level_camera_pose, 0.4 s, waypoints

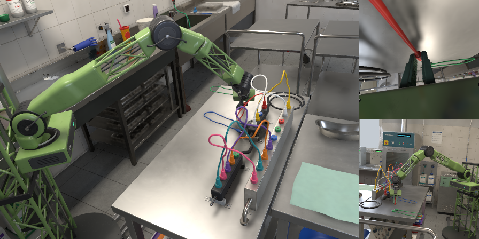R 274 814 1386, 15 83 55, -97 0 26, 12. Base. Camera 829, -6 53 85, 99 12 0
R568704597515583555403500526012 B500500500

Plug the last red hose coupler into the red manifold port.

R562689580518592536402518503000
